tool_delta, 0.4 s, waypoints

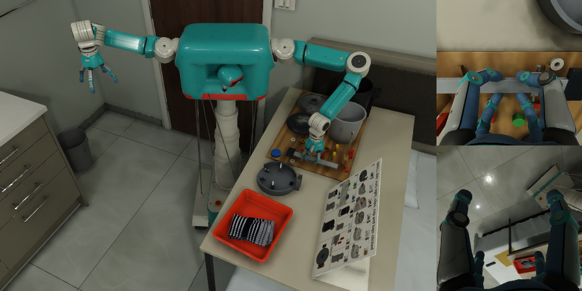R -516 790 1214, 0 100 0, 100 0 -8, 126, tips 0 -73 123, 72 0 123, 0 72 123, -72 0 123. L 393 1190 1129, 0 100 -1, -95 0 -31, 33, tips 0 23 122, 23 0 122, 0 -23 122, -23 0 123. Base. Camera 1239, -2 70 72, 100 3 0

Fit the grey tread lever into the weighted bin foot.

R501500500500500500500i500500500r500500500 L519532354500500500485t500492496i490500496m500511495r512500495 B500500500
